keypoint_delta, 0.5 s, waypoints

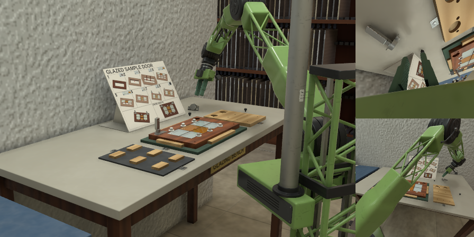R 110 420 2108, -27 90 -34, 58 -13 -80, 28. Base. Camera 497, 0 25 97, 100 0 0

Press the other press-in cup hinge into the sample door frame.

R486551610498478440530490479 B500500500
